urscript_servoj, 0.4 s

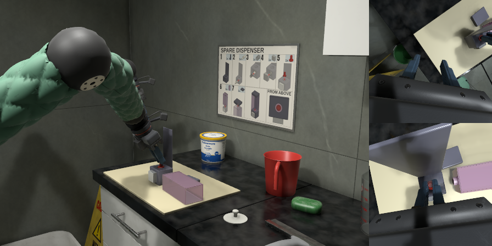R joints 126 16 -116 108 -91 54 -107, 743 138 91, 46 18 -87, 37 -93 0, 11. L joints 138 65 -120 114 -75 76 22, 711 367 191, 32 -14 -94, -40 -92 0, 48. Torso joints 477. Base. Camera 569 -1074 465, 21 96 -20, 98 -21 0
servoj([2.1914, 0.2726, -2.0283, 1.8879, -1.5949, 0.9441, -1.8758]) # right
rq_move(230) # right
servoj([2.4019, 1.1295, -2.1011, 1.9900, -1.3153, 1.3237, 0.3874]) # left
rq_move(144) # left
set_torso([0.477])
set_base([0.000, 0.000, 0.0000])

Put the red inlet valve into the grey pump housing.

servoj([2.1806, 0.2696, -2.0360, 1.8933, -1.6164, 0.9368, -1.8597]) # right
rq_move(236) # right
set_base([0.000, 0.000, 0.0001])
